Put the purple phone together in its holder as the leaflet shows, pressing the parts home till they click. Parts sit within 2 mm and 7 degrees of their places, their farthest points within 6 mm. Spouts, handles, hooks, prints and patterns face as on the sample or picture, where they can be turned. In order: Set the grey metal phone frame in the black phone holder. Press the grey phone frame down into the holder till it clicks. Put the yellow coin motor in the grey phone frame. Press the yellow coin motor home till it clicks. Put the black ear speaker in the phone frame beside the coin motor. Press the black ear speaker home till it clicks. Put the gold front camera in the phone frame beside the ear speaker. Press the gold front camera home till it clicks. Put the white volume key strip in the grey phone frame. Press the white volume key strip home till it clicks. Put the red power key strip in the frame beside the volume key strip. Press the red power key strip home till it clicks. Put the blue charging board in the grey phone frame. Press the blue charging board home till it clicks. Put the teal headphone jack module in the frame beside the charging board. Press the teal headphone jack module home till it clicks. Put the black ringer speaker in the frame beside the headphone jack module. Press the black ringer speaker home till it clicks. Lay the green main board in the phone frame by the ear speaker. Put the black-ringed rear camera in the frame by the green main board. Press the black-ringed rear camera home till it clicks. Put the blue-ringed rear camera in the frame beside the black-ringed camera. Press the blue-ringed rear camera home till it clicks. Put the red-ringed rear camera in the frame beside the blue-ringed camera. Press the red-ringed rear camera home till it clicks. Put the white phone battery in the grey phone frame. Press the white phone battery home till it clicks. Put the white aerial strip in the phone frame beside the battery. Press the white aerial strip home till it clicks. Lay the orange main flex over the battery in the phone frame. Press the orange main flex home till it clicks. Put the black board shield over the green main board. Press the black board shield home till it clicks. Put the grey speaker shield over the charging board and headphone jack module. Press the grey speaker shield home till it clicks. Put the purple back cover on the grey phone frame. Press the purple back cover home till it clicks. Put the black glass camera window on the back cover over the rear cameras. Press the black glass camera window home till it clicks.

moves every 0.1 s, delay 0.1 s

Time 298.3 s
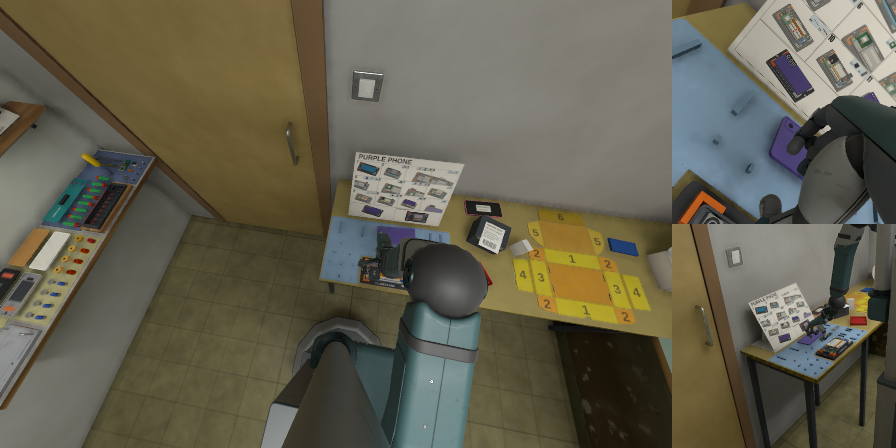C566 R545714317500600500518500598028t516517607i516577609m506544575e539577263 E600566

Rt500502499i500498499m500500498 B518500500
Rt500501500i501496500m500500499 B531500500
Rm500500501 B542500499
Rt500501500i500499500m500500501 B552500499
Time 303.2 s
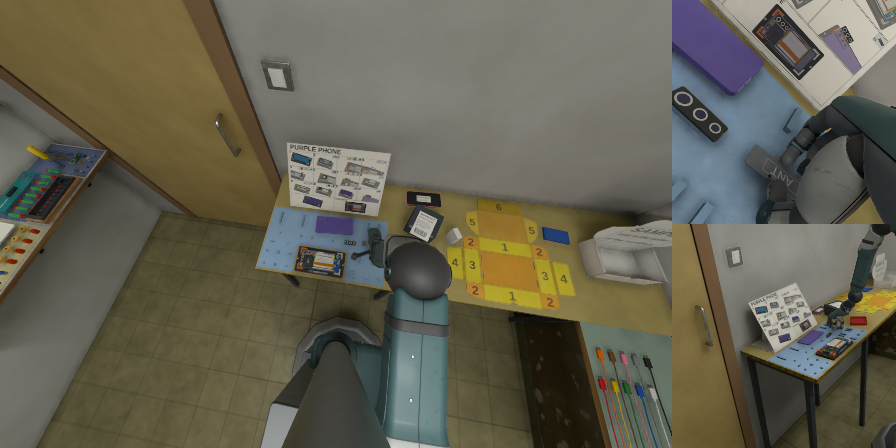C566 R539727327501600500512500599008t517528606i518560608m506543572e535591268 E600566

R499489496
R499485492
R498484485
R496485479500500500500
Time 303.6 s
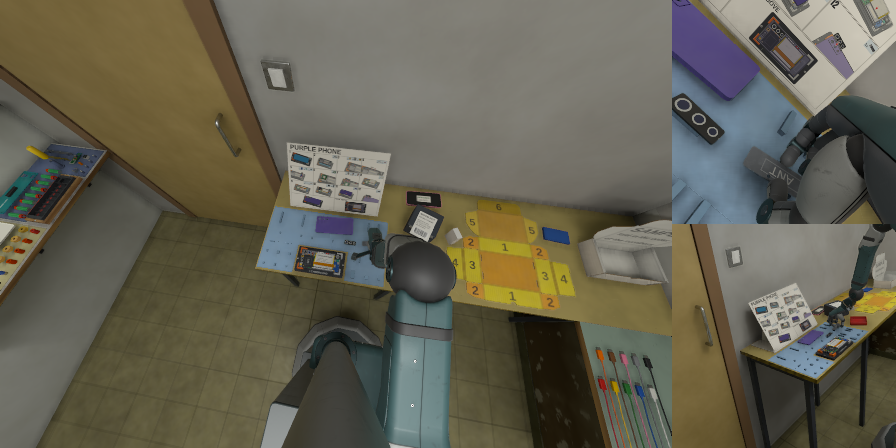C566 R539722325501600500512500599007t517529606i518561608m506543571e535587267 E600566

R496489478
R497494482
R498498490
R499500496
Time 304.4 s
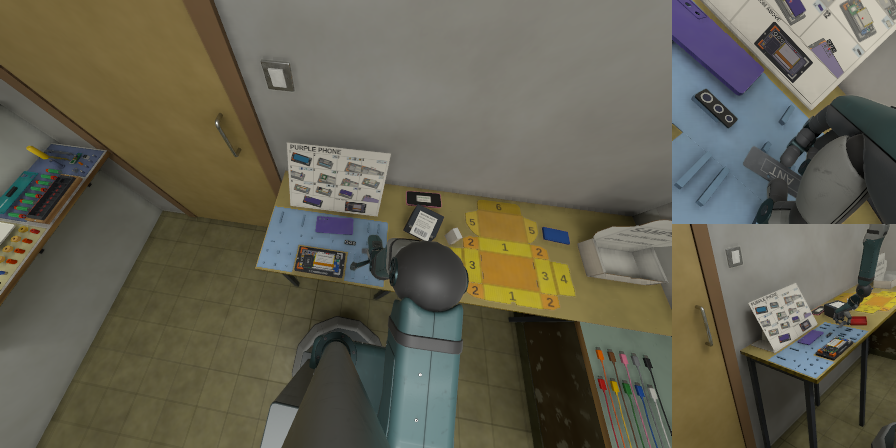C566 R537718316501600500512500599007t517529606i518561608m506543571e535580265 E600566

B470500500
B456500500
B447500500
B444500500
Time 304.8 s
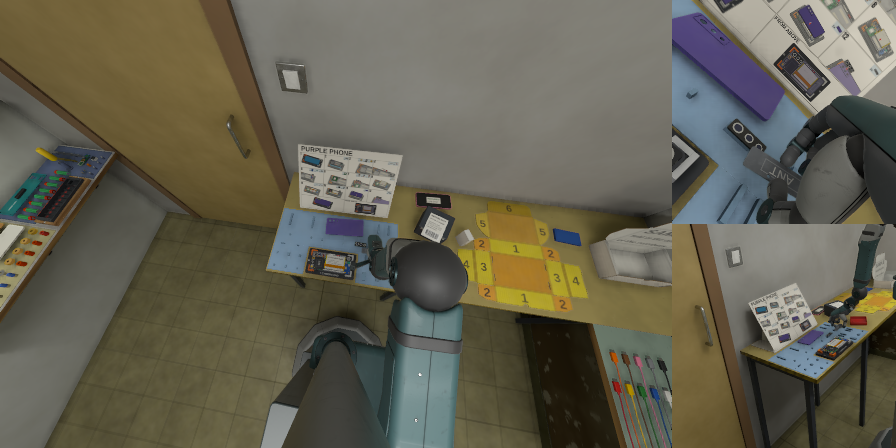C566 R537718316501600500512500599007t517529606i518561608m506543571e537580264 E600566

B448500501
B457500501
B469500500
B485500500
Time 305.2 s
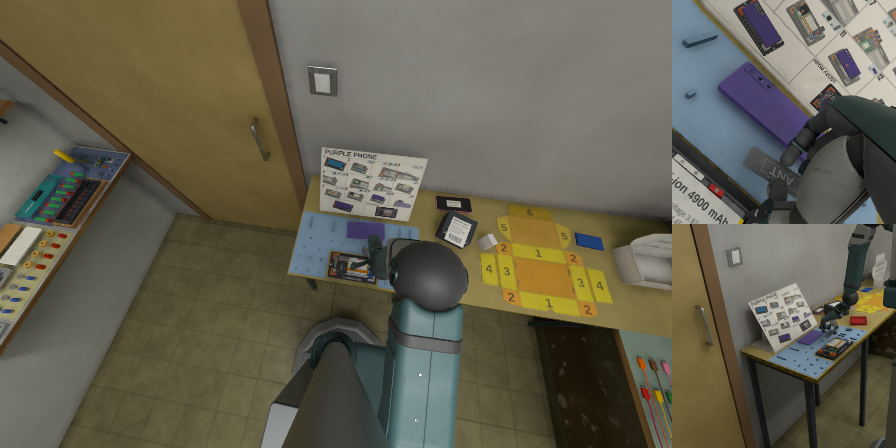C566 R538718316501600500512500599007t517529606i518561608m506543571e537580264 E600566

hold
hold
hold
hold
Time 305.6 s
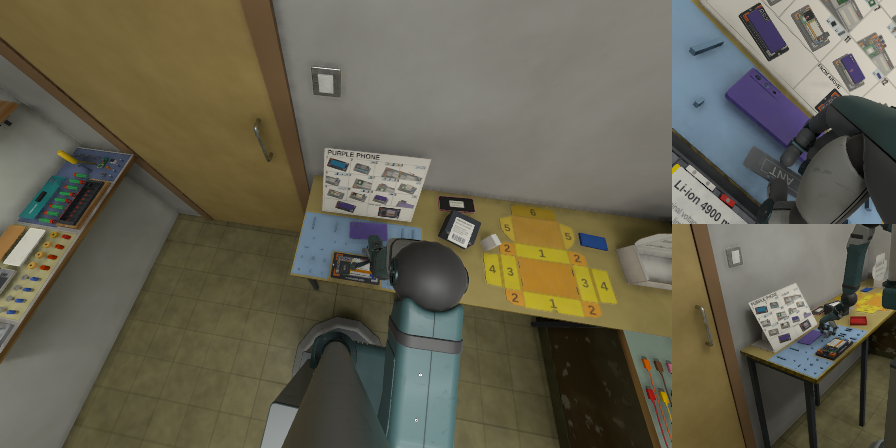C566 R537718316500600500512500599007t517529606i518561608m506543571e534580265 E600566

hold
hold
R502498499497509506500
R502496497494518513500
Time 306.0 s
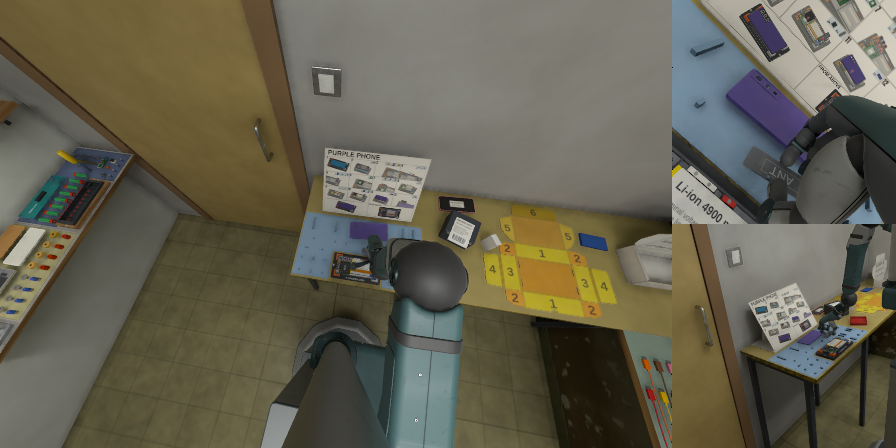C566 R537718316499600499513501599007t517529606i518561608m506543571e534580265 E600566

R503495495494522515500
R504496491493523514500
R505498488493523513500
R505498488493524513500t501501500
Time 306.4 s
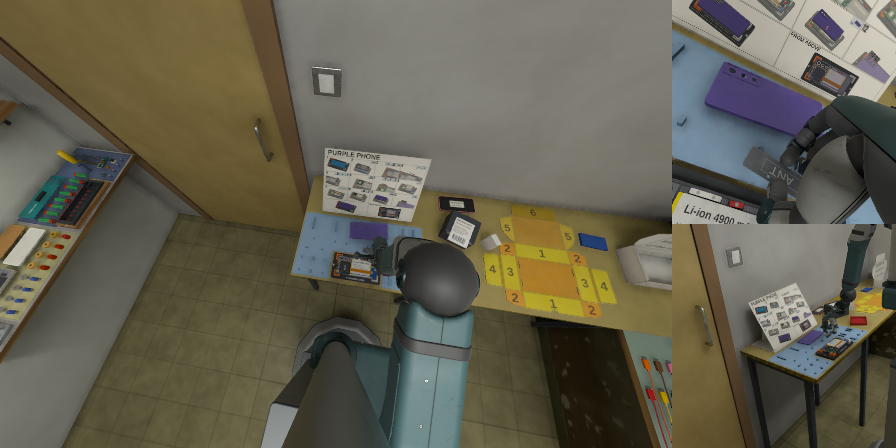C566 R538716313477597493543516589007t517529606i518561608m506543571e536577263 E600566

R504499488493524512500
R504500487493524511500
R504501486493524511500
R504501486493525510500
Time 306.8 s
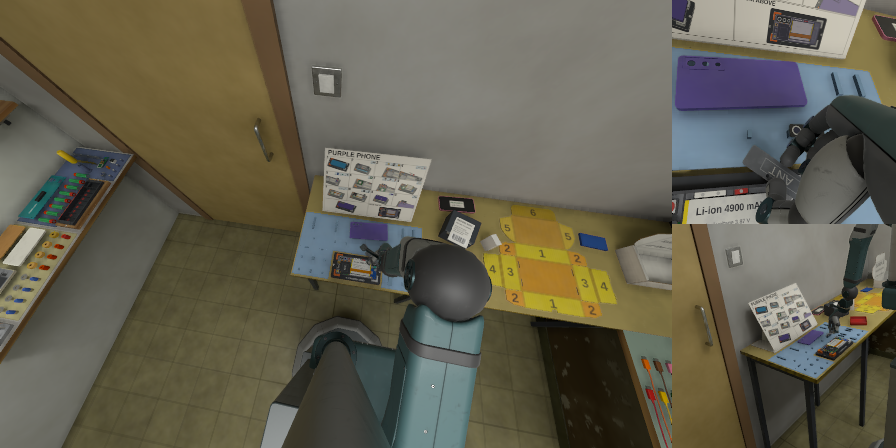C566 R539715308458591496567534566007t518529607i518561608m506543571e538575262 E600566

R504501486493525509500
R504501486493525508500
R503502487493524508500
R503503488492524507500
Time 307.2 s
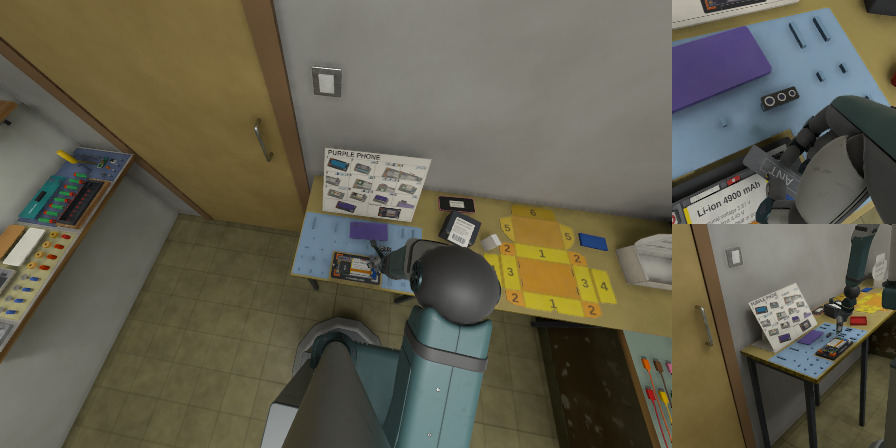C566 R539716302446584505580549534007t518529607i518561608m506543571e540574261 E600566

R502504489492524507500
R502504492492524506500
R501504495492524505500
R500503497493522504500
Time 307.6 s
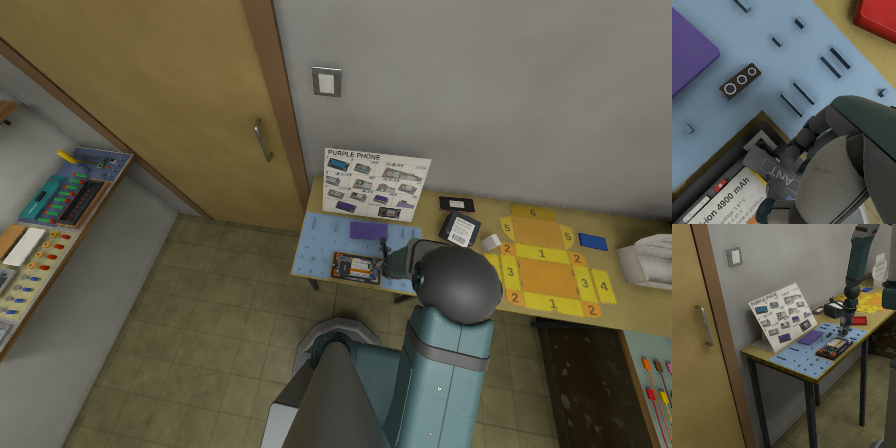C566 R540717299442580516581559498007t518529607i518561608m506543571e541574261 E600566

R500502498495514502500
hold
hold
hold
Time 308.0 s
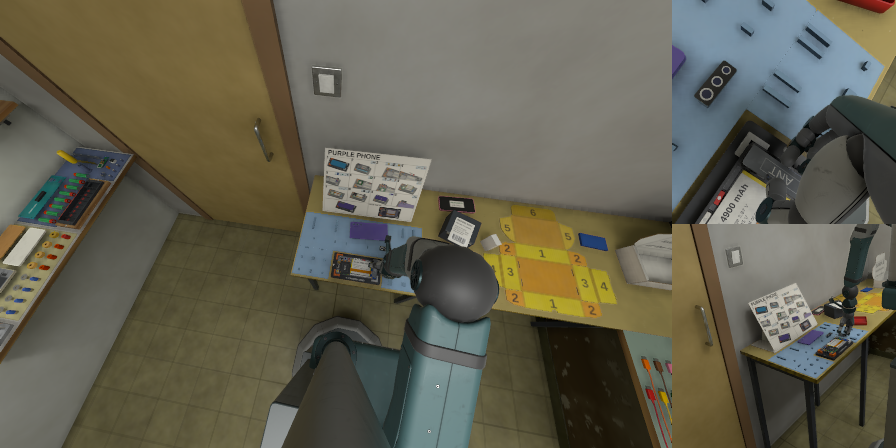C566 R540718298443580521577560481007t518529607i518561608m506543571e541575262 E600566

R499502500501499500500
R499505499
R500506499501499500500
R500504500501499500500
Ri500499500
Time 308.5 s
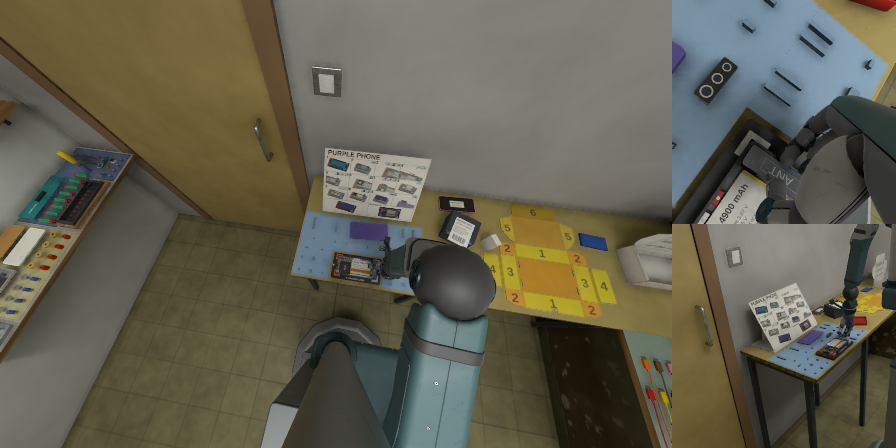C566 R540720298443579521578560482007t518529607i518561608m506543571e541577262 E600566

Rt500499500i500501500
Rt500496501i500503500
Rt499494500i499505500
Rt499498500i499506500m500500501
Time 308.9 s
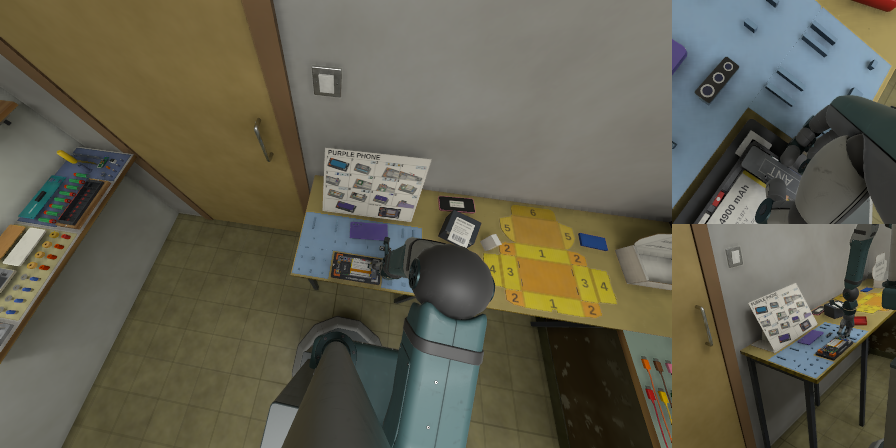C566 R540720298443579521578560483009t518528607i518562608m506543571e541577262 E600566

Rm500500502
Rm500500503
Rt500501499
R500496499
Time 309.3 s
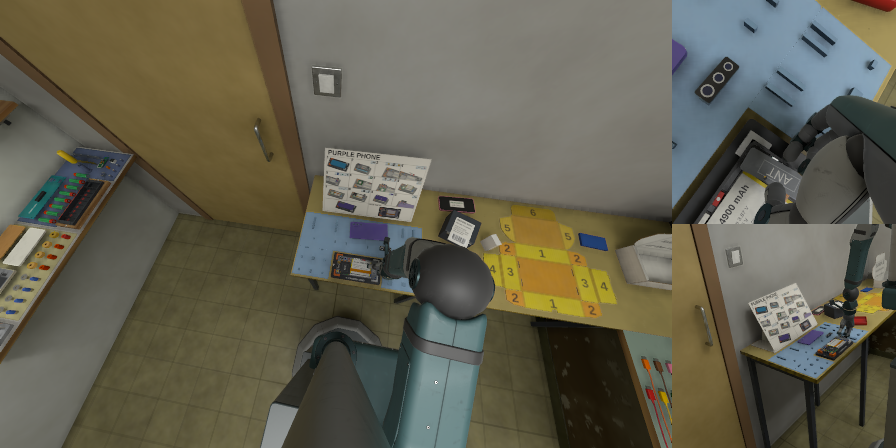C566 R540720298443579521578560483014t517526607i517567608m506543572e541577262 E600566

R500492499501499500500m500500501
R500493500503493499500
R500497501505487498500
R500498501506484497500
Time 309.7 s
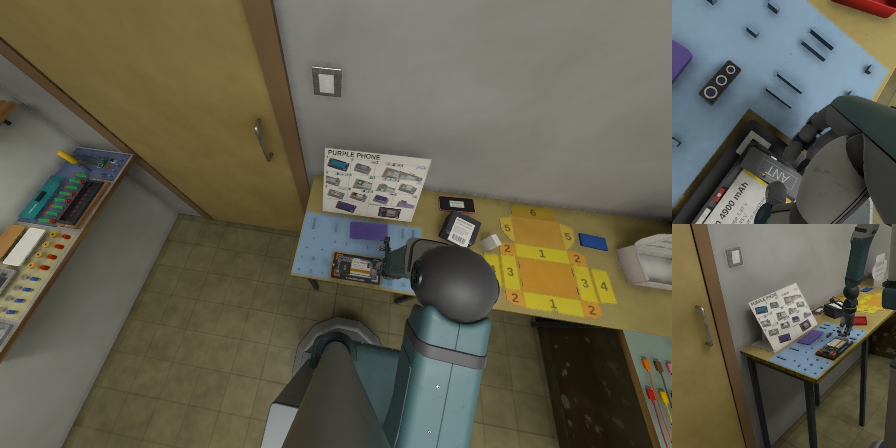C566 R540718298443579520579560488014t517526606i517568608m506543574e541575262 E600566

R501498502506484496500
R501498502506484496500
R500498503506484496500
R500499504506484495500
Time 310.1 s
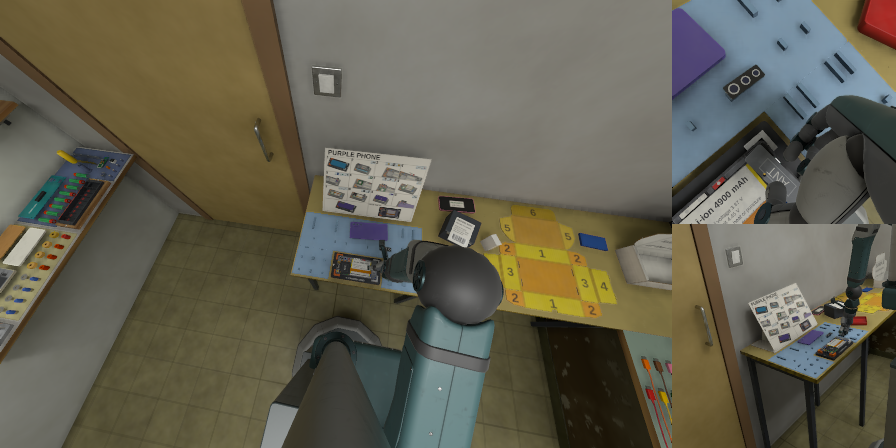C566 R540717299443581513582556512014t517526606i517568608m506543574e541574261 E600566

R500500504506484495500
R500500503505484494500
R499500503505484494500
R499500503505484494500
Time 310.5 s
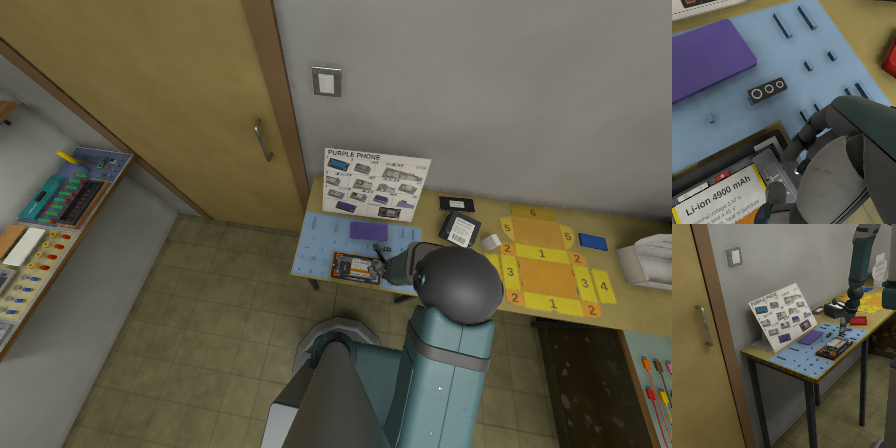C566 R540717300447585507580547536014t517526606i517568608m506543574e541575261 E600566

R499500503506485493500
R500500503506485493500
R500501503505484493500
R499501503505484492500
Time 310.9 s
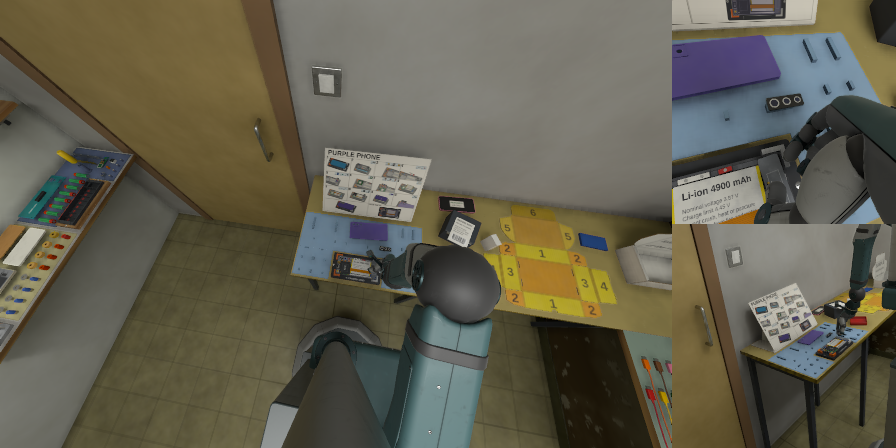C566 R541717301455589503573536558014t517526606i517568608m506543574e541575262 E600566

R499501503505485492500
R499501502505485492500
R498501502505485491500
R498501502505485491500
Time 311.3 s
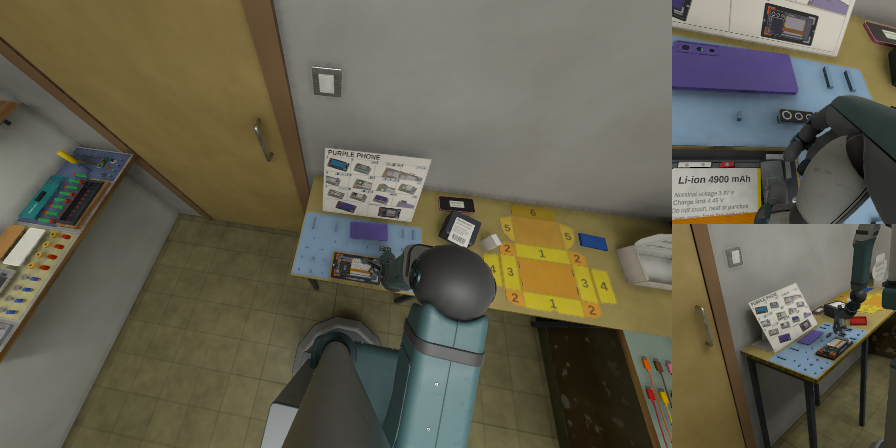C566 R541718303466594500561522576014t517526606i517568608m506543574e541576262 E600566

R499502502505485490500
R499502502505485490500
R498502502505485490500
R498502501505486490500
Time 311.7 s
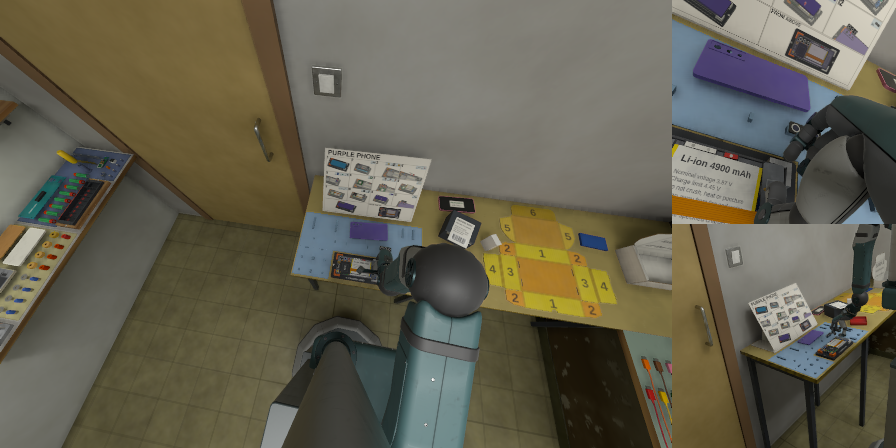C566 R541719304480598501544509589014t517526606i517568608m506543574e540578263 E600566

R498502500505486489500
R498501499505486489500
R498501499504487489500
R499501500502492493500
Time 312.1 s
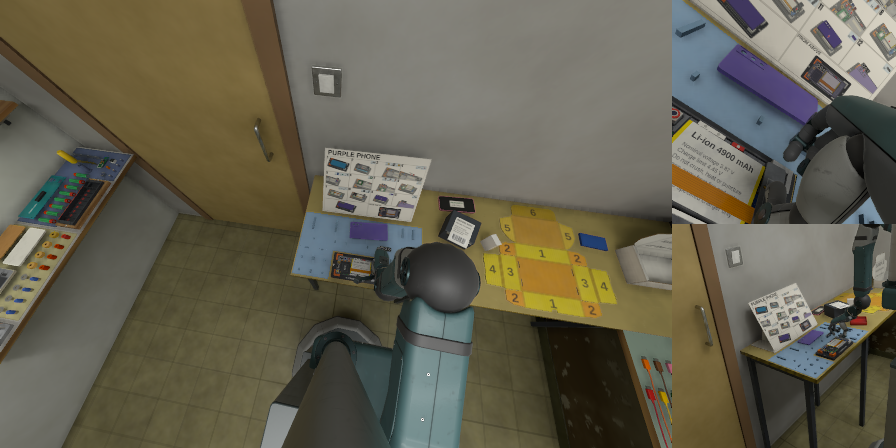C566 R541720304495600505525496597014t517526606i517568608m506543574e539581264 E600566

hold
hold
hold
R499501500
R499503500
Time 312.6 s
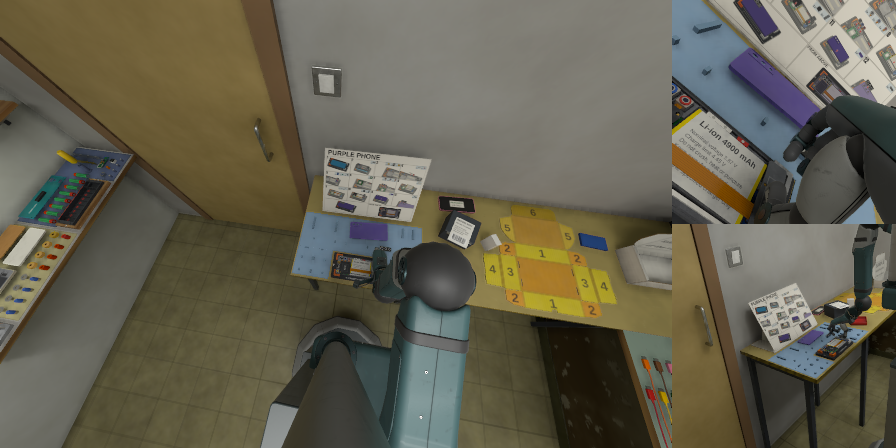C566 R541720304501600507517493598014t517526606i517568608m506543574e538581265 E600566

R500505499
R500507499
R500507498
R500508499
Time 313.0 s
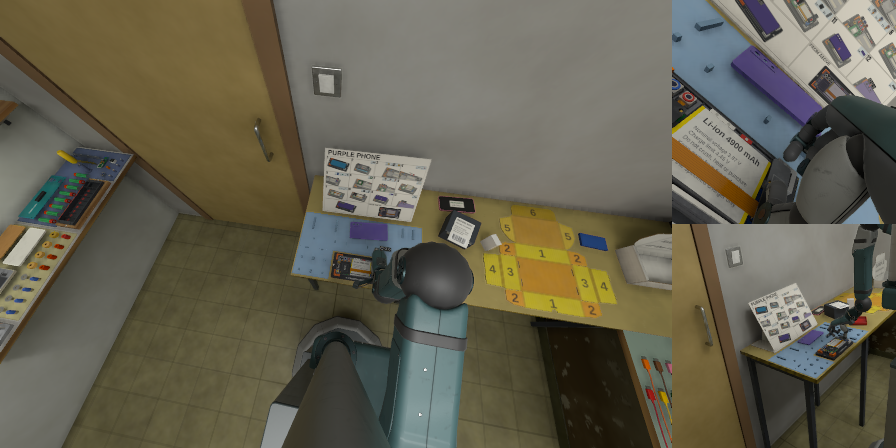C566 R541722304501600507517493598013t517527605i517568608m506543574e538583266 E600566

R500508499t500498503
hold
R500507500t500497504
hold
Rt500496505
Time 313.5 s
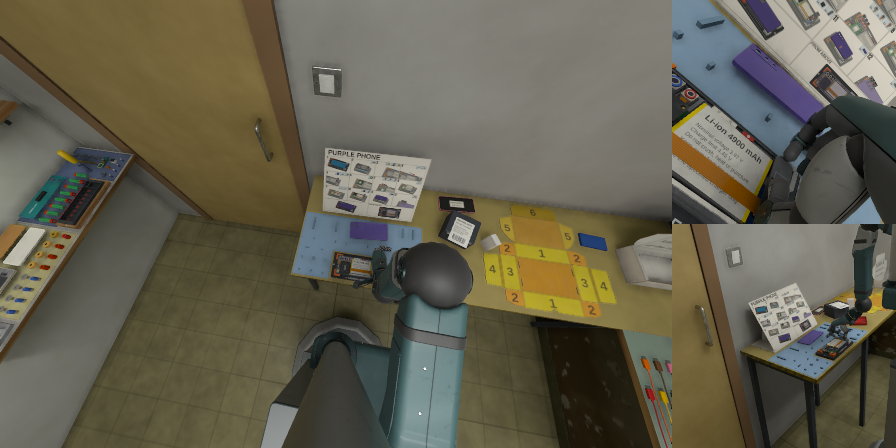C566 R541722304501600506517494598012t517528604i517568608m506543574e539583266 E600566

R500509499
R500511499t499495505
R500512499t499495506
hold
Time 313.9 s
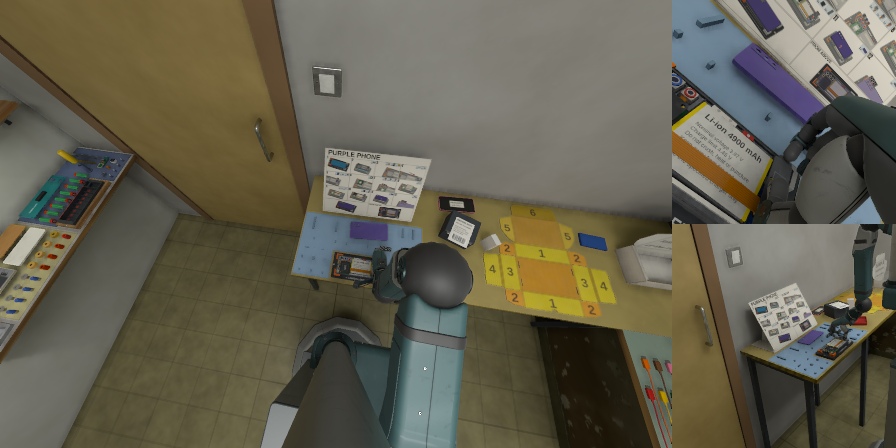C566 R541722304501600506517494598012t518528604i517568608m506543574e539584266 E600566

Rt498494507
hold
R499510500t497493507
R499501502500499500500t497492508
R500492505499499500500
R501485511498500500500t496493505
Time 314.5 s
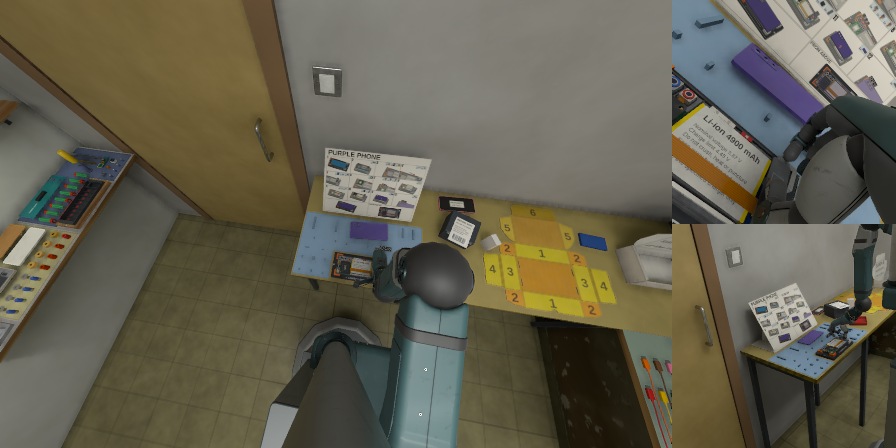C566 R541721304501600505517494598014t518527607i517568608m506543574e539582265 E600566

R502481518497500501500t498498500
R502484520497500501500t501504496
R503491519498500500500t502505495
R502496512499500500500t502504496
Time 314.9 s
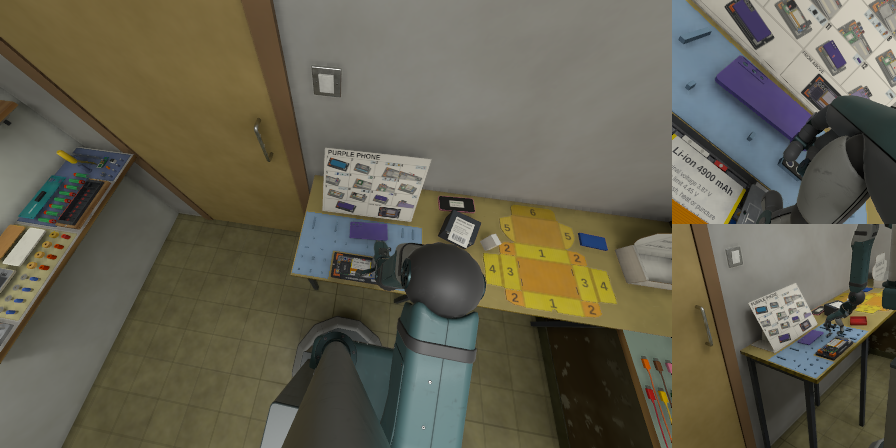C566 R542715310500600501517499599018t515522610i517568608m506543574e538576263 E600566

hold
R500499500
hold
R500501498
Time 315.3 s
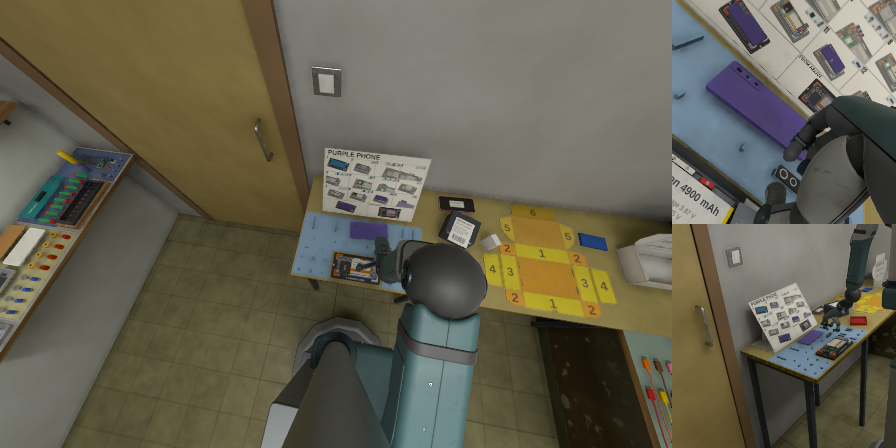C566 R542714313500600500517500599014t517526606i517568608m506543574e538576263 E600566

R502504490500500499500
R503507481501500498500
R505511474501499498500
R506514471501499497500
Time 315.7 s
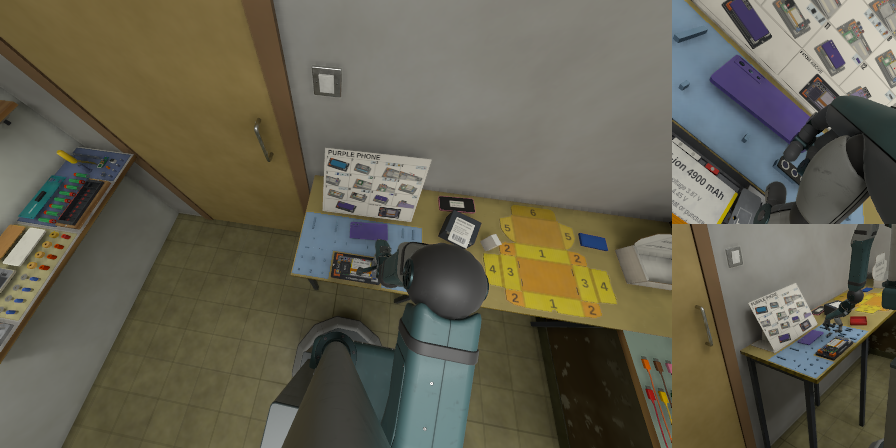C566 R543715309501600501517499599014t517526606i517568608m506543574e539576263 E600566

R505514474
R504512480501500498500
R503508488
R501505494
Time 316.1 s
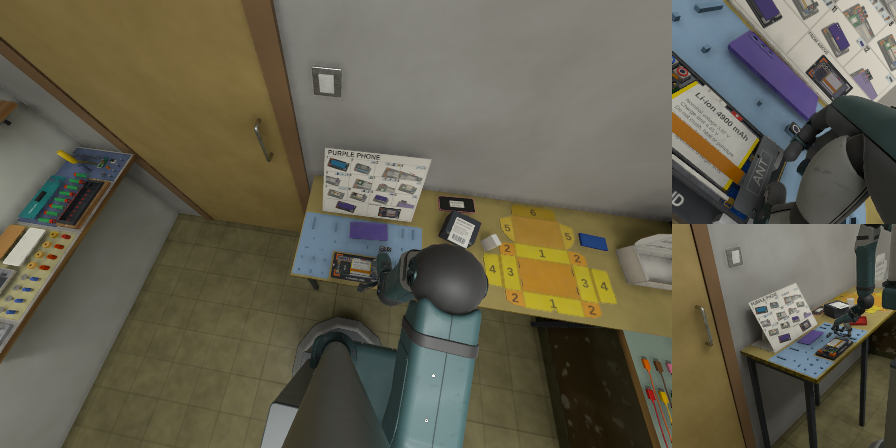C566 R545721299504600502516497599014t517526606i517568608m506543574e541581264 E600566

R499503498
R498501499
R497500500
R497500500
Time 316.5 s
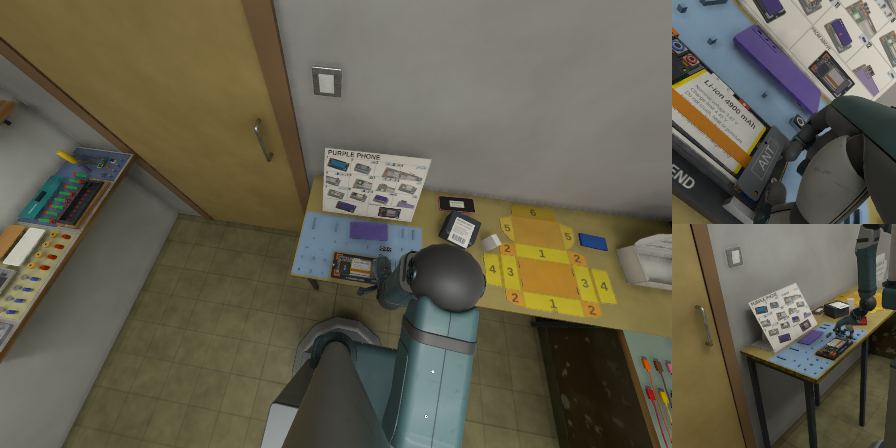C566 R545722297505600502516497599014t517526606i517568608m506543574e542582264 E600566

R497500501500500501500
hold
R499500500i500500499
R499499500t501501500
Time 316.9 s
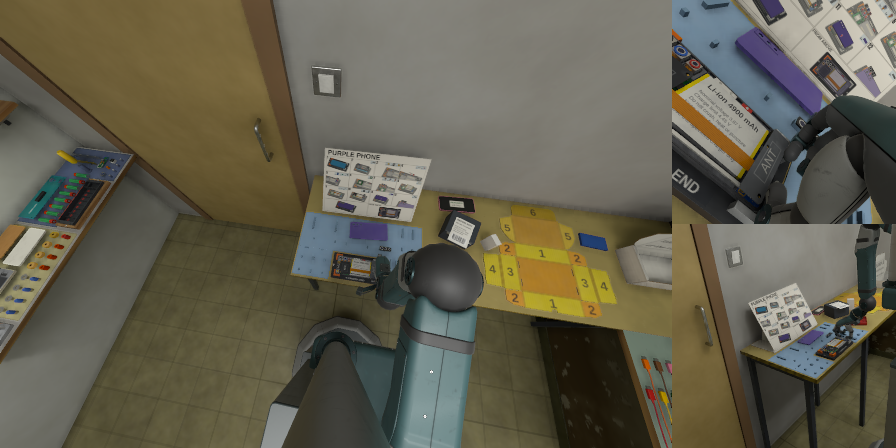C566 R544722298504600502516497599014t517526606i517568608m506543574e541582265 E600566

R500497500
R500494501
R497492506502500501500
R494492512503501501500
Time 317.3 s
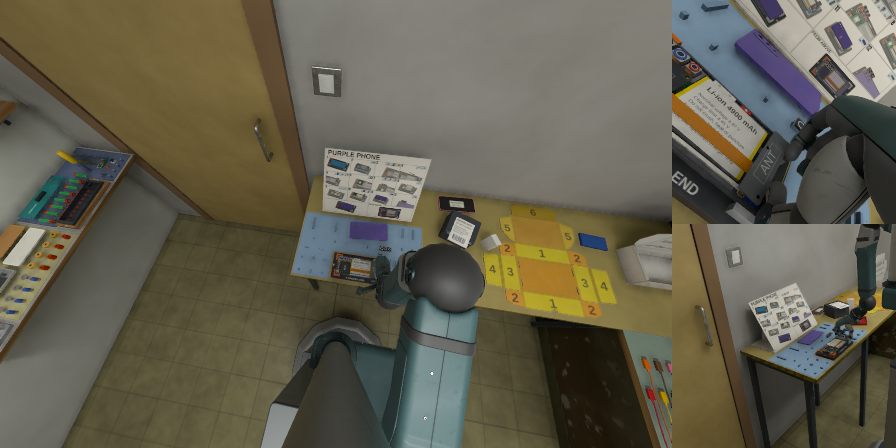C566 R544721298504600502516497599014t517526606i517568607m506543574e541581264 E600566

R493497514503501502500
R493503513503501502500
R495504508
R498501503
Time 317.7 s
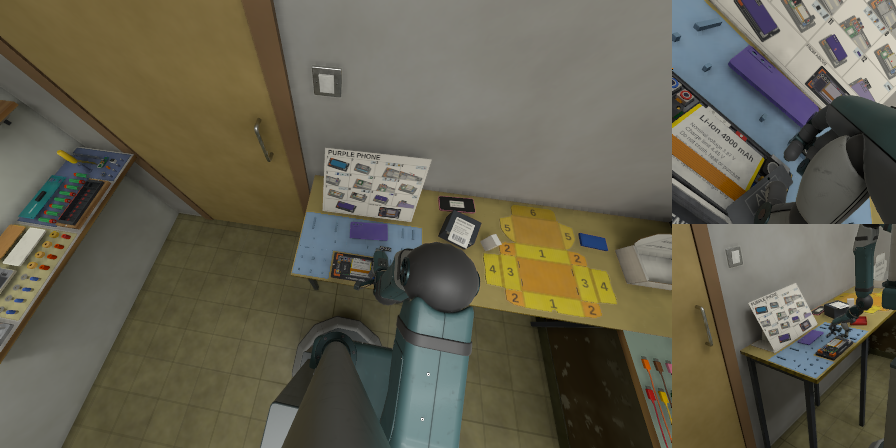C566 R541720303501600507517493598014t517527606i517568607m506543574e539581265 E600566

hold
hold
R492500495499499501500
R485501491498499502500
